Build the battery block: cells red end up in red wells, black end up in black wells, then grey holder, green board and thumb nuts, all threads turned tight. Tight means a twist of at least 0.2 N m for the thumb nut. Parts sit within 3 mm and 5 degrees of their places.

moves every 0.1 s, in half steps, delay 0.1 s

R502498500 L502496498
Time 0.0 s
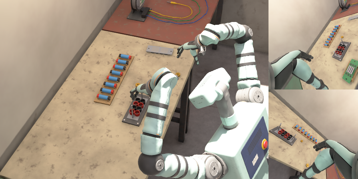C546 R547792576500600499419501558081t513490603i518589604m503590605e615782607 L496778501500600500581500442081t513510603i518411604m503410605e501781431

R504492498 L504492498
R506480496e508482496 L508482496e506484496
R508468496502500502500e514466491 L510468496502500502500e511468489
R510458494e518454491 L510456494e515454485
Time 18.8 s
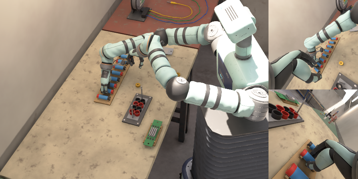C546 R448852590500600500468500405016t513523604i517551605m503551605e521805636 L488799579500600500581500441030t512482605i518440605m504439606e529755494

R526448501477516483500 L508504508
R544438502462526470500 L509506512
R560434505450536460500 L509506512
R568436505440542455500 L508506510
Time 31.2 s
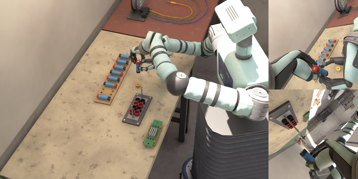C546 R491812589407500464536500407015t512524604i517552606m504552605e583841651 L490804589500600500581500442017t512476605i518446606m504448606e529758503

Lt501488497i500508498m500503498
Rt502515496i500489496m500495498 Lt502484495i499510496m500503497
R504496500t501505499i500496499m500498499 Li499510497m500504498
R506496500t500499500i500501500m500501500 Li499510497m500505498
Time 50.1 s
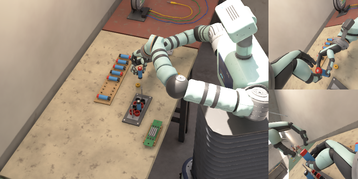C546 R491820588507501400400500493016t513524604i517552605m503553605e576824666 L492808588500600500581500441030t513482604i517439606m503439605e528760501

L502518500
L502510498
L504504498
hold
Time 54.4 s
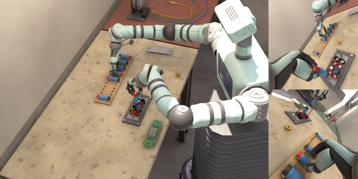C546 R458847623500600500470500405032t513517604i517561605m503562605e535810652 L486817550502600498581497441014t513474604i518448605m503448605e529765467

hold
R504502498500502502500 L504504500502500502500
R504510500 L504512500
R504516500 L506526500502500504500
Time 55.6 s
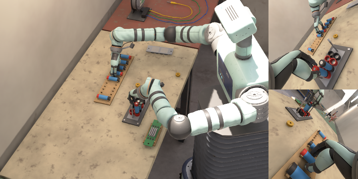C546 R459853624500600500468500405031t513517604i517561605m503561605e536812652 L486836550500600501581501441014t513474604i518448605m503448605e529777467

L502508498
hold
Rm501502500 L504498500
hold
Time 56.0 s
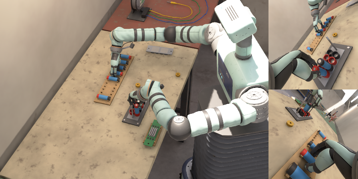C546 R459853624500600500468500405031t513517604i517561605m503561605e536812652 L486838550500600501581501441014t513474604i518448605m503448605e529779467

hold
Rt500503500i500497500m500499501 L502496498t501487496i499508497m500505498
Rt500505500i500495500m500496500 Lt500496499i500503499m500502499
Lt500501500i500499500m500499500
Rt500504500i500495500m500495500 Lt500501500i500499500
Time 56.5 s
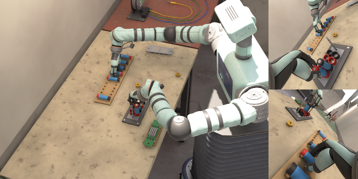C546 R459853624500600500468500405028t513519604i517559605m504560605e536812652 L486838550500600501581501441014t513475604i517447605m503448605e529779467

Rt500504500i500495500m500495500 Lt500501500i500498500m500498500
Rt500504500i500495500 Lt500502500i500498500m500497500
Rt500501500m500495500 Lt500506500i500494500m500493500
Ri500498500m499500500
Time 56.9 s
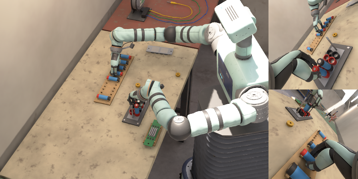C546 R459853623500600500468500405019t513523605i517554606m504555605e536812652 L486838550500600501581501441019t513477604i518445605m503446605e529779467

Rt500508498i500494498m500498499 Lt500504500
Rt501515496i500490497m500496498
Rt502520493i500487495m500494497 Li500499500
R504488500 L502490498
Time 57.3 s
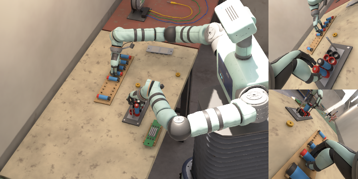C546 R459853623500600500468500405017t513524604i518553606m504554605e536812652 L486838550500600501581501441029t513482604i518440605m503440605e529779467

R506478498498502498500i499487495m500494498 L504480500
R511462489488508491500 L504464502500502502500
R519448479477514483500 L504448508500506502500
R532438468463526472500 L507432522500512500500
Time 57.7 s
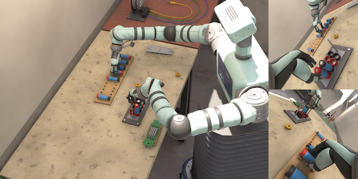C546 R460849623503600496465497406016t513525604i518552605m503553605e536811653 L486834551499600501581501441030t513482604i518439605m503440605e529777467

R544434458448536460500 L508420536500520500500
R550436454440540455500 L511414554500528500500
R556442449436544451500 L513414565500534500500
R559448445433546449500 L513428567500534500500
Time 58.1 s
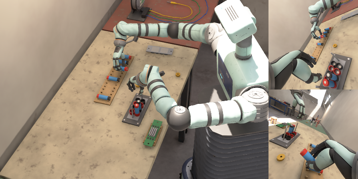C546 R468835613523588459441479422016t513524604i518552605m503553605e542811658 L487818559499600501571501430030t513482604i518439605m503440605e528768472

R559456443433546449500 L513444563500532500500
R561466443431544449500 L513464559500528500500
R561474443433544449500 L513482557500524500500
R557482447440542453500 L511494556500520500500
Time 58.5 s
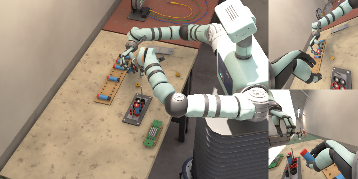C546 R481825600527547416411478460016t513524604i518552605m503553605e559820663 L490806574500600500552500415030t513482604i518439605m503440605e527764484

R550486454446536461500 L511500552502518500500
R536488466461524474500 L510506542502514500500
R523492479477514483500 L507514528500510502500
R511496489490506491500 L503520514500506502500
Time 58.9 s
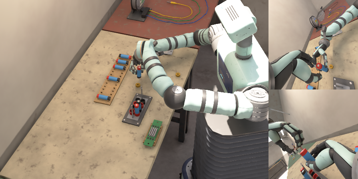C546 R490821590510505401401496490016t513524604i518552605m503553605e577829662 L492806585501600500540500408030t513482604i518439605m503440605e527767495

L502522504
L504516500
R502496498500500502500 L504508498
L502502498
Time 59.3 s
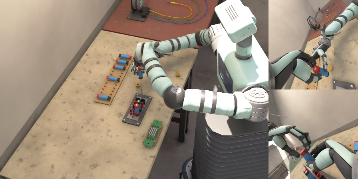C546 R491820589507500400400500493016t513524604i518552605m503553605e578830662 L492811587500600500537500407030t513482604i518439605m503440605e526770497

hold
hold
L502498498t500497500i500502500m500502500
L502500498t500495500i500504500m500504500
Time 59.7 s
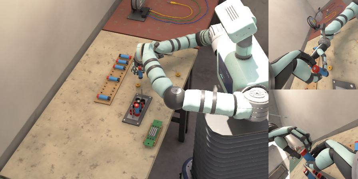C546 R491820589507500400400499493016t513524604i518552605m503553605e578830662 L492812587500600500537500407030t513482604i518439605m503440605e526771497

Li500504500m500504500
Lt500496500i500504500m500504500
Lt500496500i500505500m500505500
hold
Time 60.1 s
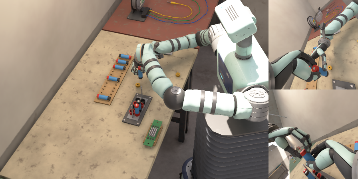C546 R491820589507500400400499493016t513524604i518552605m503553605e578830662 L492812587500600500537500407020t513477604i518444605m503444605e526771497

Lt500496500i500505500m500505500
Lt500501500i500499500m500505500
Rt501514496i500490497m500495498 Lm500505500
Rt500505499i500497499m500498499 Lt500492498i500505498m500501499
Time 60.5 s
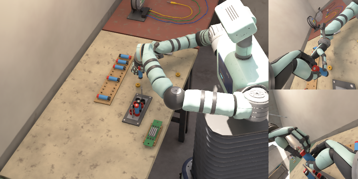C546 R491820589507500400400499493016t513524604i518552605m503553605e578830662 L492812587500600500537500407017t513477605i518446606m503449606e526771497

R502496502t500499500i500501500m500501500 Lt501485496i499510497m501502498
R502496508t500499500i500501500m500502500 Lt500489497i500507498m501500498
R501498516502500500500t500499500i500502500m500502500 L502496496t501489497i500507498m500503499
R491498524506496506500t500498500i500502500m500503500 L500496490t501488497i500509498m500504499
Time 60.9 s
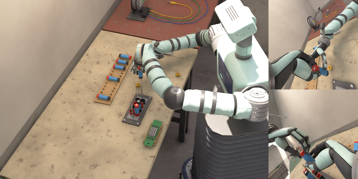C546 R491820590507500400400500493019t513523604i518554606m503554605e579830662 L492812587500600500537500407015t513475604i518447605m504448605e526771497

R479498525515490513500t500495500i500507500m500506500 L497496484t502487496m500505498
R461502512531480523500t500495500i500507500m500506500 L493498470t502486496i499510497
R444504497544470534500 L490498454
R429504479554462543500 L485498443500500498500
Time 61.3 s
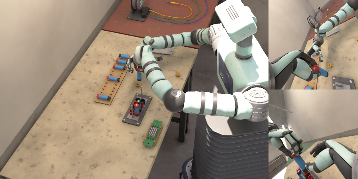C546 R485822594517518403403489480029t512518604i518560605m503560605e572828662 L490812583500600500537500407014t513474604i518447605m503448605e526772494

R422504466562458547500 L483498437498500498500t502485495i499510497e500498458
R422504464567456551500 L481496435
R424506464567456551500 L483496435t502484495
R426516462567458551500 L485496437i499511496m500505498
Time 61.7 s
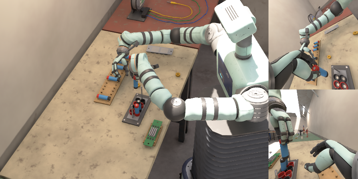C546 R468826589530566431423475442031t512517604i518562605m503561605e544818655 L485813569500600499537499407014t513474604i518447605m503448605e526772483

R426526460567458551500 L485496439498500500500
R428542459562458549500 L485502443t502484495i499512496
R434554461556462545500 L488508451498500498500t502483494
R450558468544472536500 L492514464
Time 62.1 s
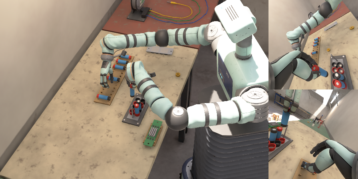C546 R450835582515597479455487411031t512517604i518562605m503561605e523807637 L482813557500600498537498407014t513474604i518447605m503448605e527774474

R467552478531480527500 L495516478
R483538487517490515500 L500512490
R496524494506496506500 L502508496
R502508498 L504502498
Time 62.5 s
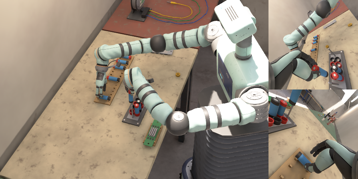C546 R443846579501600499469500405031t512517604i518562605m503561605e517806625 L480817552501600498537498407014t513474604i518447605m503448605e528776471

hold
R504496498500502502500
R504496498
hold
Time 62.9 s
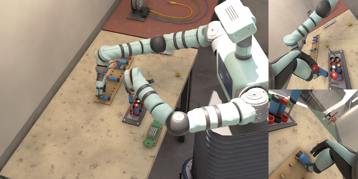C546 R443847579500600500469500405031t512517604i518562605m503561605e517806625 L480818552501600498537497407014t513474604i518447605m503448605e528777470

hold
hold
hold
R506496500
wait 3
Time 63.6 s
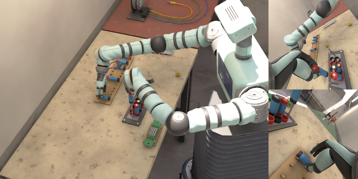C546 R443847579500600500468500405031t512517604i518562605m503561605e517807625 L480818552501600498537497407014t513474604i518447605m503448605e528777471

R504502498 L502504498502500500500
R506508498 L502514498506500500500
R506516500 L502528498508500498500
R506520500 L502540498506500498500
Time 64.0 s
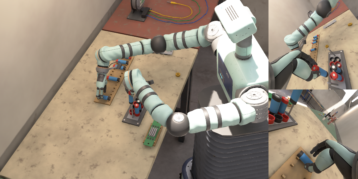C546 R443848579500600500468500405031t512517604i518562605m503561605e518807625 L480819552502600500537499407014t513474604i518447605m503448605e528778470

R504516498 L502548498
R504508498 L502550498502500500500
R504502500 L504542498
L504534500
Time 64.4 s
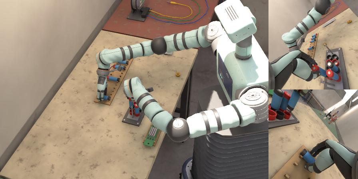C546 R444853579500600500468500405031t512517604i518562605m503561605e518809624 L480830552503600503537501407014t513474604i518447605m503448605e529786470

L504526500
L504520498
L502514498
L502508498
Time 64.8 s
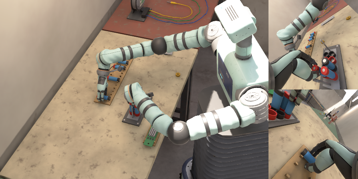C546 R444853579500600500468500405031t512517604i518562605m503561605e518809624 L480837552503600503537502407014t513474604i518447605m503448605e529790470

L502504498t502483494i499514495m501506498
hold
hold
hold
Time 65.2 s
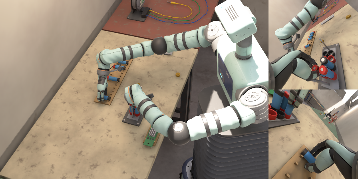C546 R444853579500600500468500405031t512517604i518562605m503561605e518809624 L480839553503600503538501407014t514474604i518447605m503449605e529791470

Rt500505500i500494500m500495500 Lt501491498i499507498m500503499
Lt499500500i499500500m499500500
Rt500505500i500494500 Lt500501500i500499500m500499500
Rt500504500i500494500m500495500 Lt500501500i500498500m500498500
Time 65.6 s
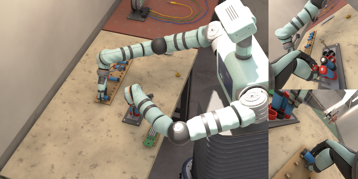C546 R444853579500600500468500405025t513520604i518558606m503558605e518809624 L480839553503600503538501407015t514475605i518446606m503449605e529791470

Rt500504500i500494500m500495500 Lt500502500i501498500m500497500
Ri500496500m500495500 Lt500503500i500498500m500497500
Rt501500500m501500500 Lt499507500i500494500m500493500
Rt501507498i499494498m500499499 Lt498508500i500495500
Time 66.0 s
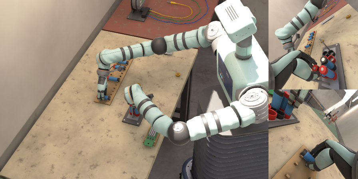C546 R444853579500600500468500405018t513523605i518554606m503554605e518809624 L480839552503600503538502407019t515476605i518444606m503446605e529791470

Rt501515495i499489496m500496498 Lt498508500i500497500
Rt502519494i499486495m500494498 Lt497506499
Rm500494498
Rm500494498
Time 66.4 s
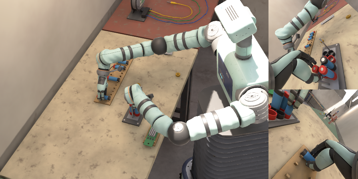C546 R444853579500600500468500405016t513525604i517553606m503554605e518809624 L480839553503600503538502407032t514484605i518439606m503440605e529791470

R504492498 L502492498t498500500
R504484500500502500500 L502484498
R510470502494506494500 L504472500t498498500
R522454505483510487500 L506456504
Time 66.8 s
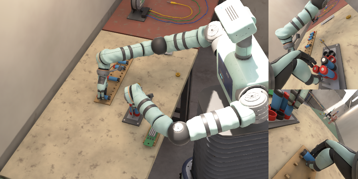C546 R444852579500600500468500405016t513524604i517552606m503553605e518809625 L480837552503600503538502407034t513486604i518439606m503440605e529791470

R539442510471520477500 L509438514t498497500
R555436517456532466500 L513424529t500498501
R569434523444538457500 L518416545498500502500t501498501e488442533
R579436524436542451500 L523412559e488436545
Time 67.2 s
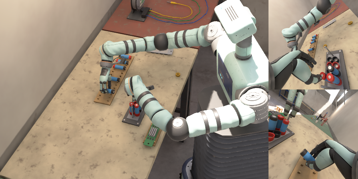C546 R452841581514596478452487413016t513524604i517552606m503553605e523810635 L481825556503600503537502407032t511484604i518439606m503440605e528784472

R583442526433544449500 L525420565498500502500t501499500
R585450524433546447500 L525434563
R585460520433546447500t501518494 L523454559500500502500
R587470520433544447500e625548550 L523474555500500502500
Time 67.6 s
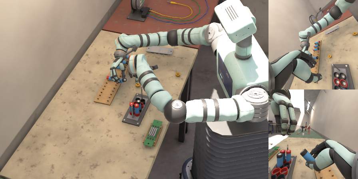C546 R469828585529565430420476445016t513524604i517552606m503553605e542819653 L486809570501600501538501407030t512482605i518439606m503440605e526771482

R583478518436542451500e626544536 L523488553
R575484514442538457500 L521494551500500502500
R561488511454530466500 L516502543
R540492506469520477500 L514510531500500502500
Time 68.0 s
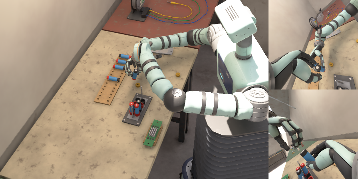C546 R486821588516516403402491482016t512524604i517552606m503553605e569828661 L490806582501600501538500407030t512482605i518439606m503440605e526767492

R522494501483510487500 L509518520
L504522508
R504498498498500500500 L502520500
L504512500
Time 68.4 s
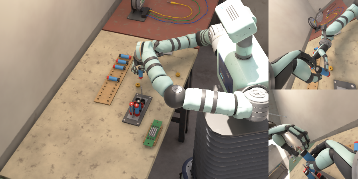C546 R491820589507501400400500493016t512524604i517552606m503553605e578830662 L492810587500600500538500407030t512482605i518439606m503440605e527769497

L504506500
L504500498
R502496498
hold
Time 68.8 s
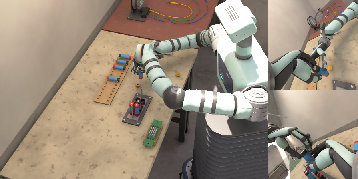C546 R491820589507500400400500493016t512524604i517552606m503553605e579830662 L492812587500600500537501407030t512482605i518439606m503440605e526771497

R502496498
hold
Lt501496500i499505500m500503500
L504494500t501494500i499507500m500505500
L506494500i500507500
L506494500t500495500i500507500m500505500
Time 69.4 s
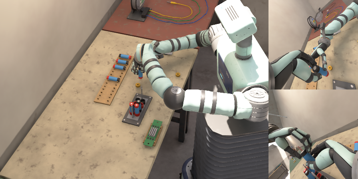C546 R491820589507500400400500493016t512524604i517552606m503553605e579830662 L492812587500600501537501407025t513480605i518443606m503442605e526771497

Lt500495500i500507500m500505500
Lt499500500i500502499m500505500
Lm500505500
Lm500505500
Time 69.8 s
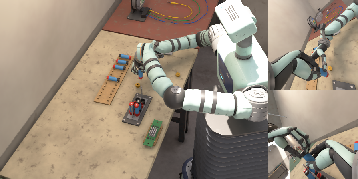C546 R491820589507500400400500493016t512524604i517552606m503553605e579830662 L492811588500600501537501407017t513477605i518447607m503448605e526770497

Lt501493499i500506499m500501500
Rt502514496i500490497m501496498 Lt501486496i499510497m501502498
R502496500t501505499i500497499m500498499 Lt502482495i499511497m501503498
R502496502t500499500i500501500m500501500 Lt501484495m501504497
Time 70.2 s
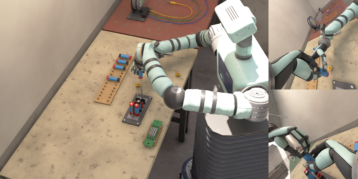C546 R491820589507500400400500493016t512524604i518552606m503553605e579830662 L492811588500600501537501407015t513476605i518449606m503449606e526770497

R502496508t500499500i500501500 Li500511497
R501496518t500498500i500502500m500502500 L502498496m500505498
R496498538508494506500t500498500i500502500m500503500 L502498490
R489500559517488513500t500494500i500507500m500506500 L499496484
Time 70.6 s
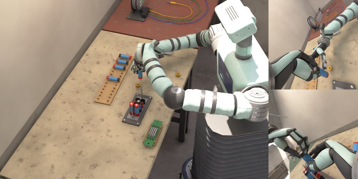C546 R491820591507500400400500493019t512523604i518554606m503554605e579830662 L492812587500600501537501407014t512475605i519449606m504449605e526770497

R480502575531478525500i500507500m500506500 L493496470498500500500
R472504587546468536500t501496500 L488498455
R464504592558460545500 L483498443
R465506594564456549500 L481498435498500498500t503486496i498511496
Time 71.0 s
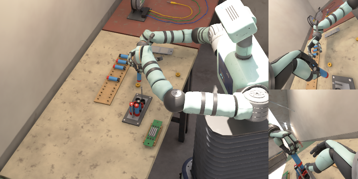C546 R487822608521525405404486475031t512518604i518561606m503561605e572825665 L490812582500600500538500407014t512475605i519449606m503449605e526771492

R465508594567454551500 L481500433
R467510594569454553500 L483498435
R470518592569454551500 L485502441498500500500
R472530589566456549500 L490508450
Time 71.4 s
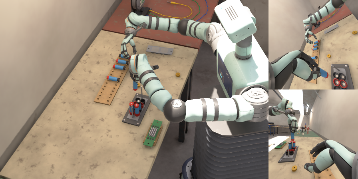C546 R479826630529574439428475436032t513517604i518562606m503561605e554811666 L485812568500600499538499407014t513475605i518449606m503449605e526773481

R474546585560460545500 L492514464
R476556577554464541500 L495516476
R481558559544472532500 L497514486
R488554541533480522500 L502508494
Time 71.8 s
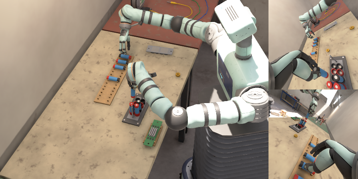C546 R472837650510598484458490410032t513517604i518562606m503561605e545806663 L483816559500600498538498407014t513475605i518449606m503449605e527775475

R495538520519488513500 L504502496
R500522506508496506500 L504498498
hold
R504500498
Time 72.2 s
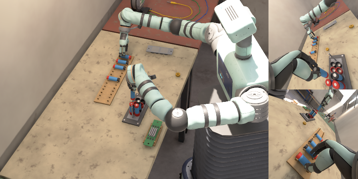C546 R470846657500600499468499405032t513517604i518562606m503561605e544809661 L482817559500600498537498407014t513475605i518449606m503449605e527776474

hold
hold
R502502498 L502504498502500498500
R502510500 L502514498504500496500
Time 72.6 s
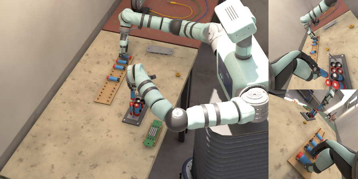C546 R470847657500600500468500405032t513517604i518562606m503561605e545809661 L482817559501600498537498407014t513475605i518449606m503449605e527776474

R502516500 L502528498506500496500
R502520500 L502538498506500496500e502528500
R504516500 L502546498e502530502
R504508498 L504548498502500500500e502532504
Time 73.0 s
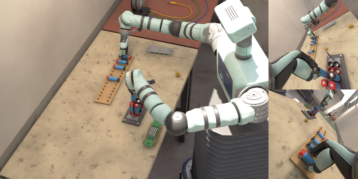C546 R470852657500600500468500405032t513517604i518562606m503561605e544810660 L482825559504600502537500407014t513475605i518449606m503449605e527781474

L504542498
L504532498
L504526498
L502520500
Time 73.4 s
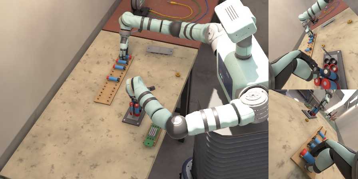C546 R470853657500600500468500405032t513517604i518562606m503561605e544811660 L483834559504600502537501407014t513475605i518449606m503449605e528787474

L502514498
L502508498
hold
hold
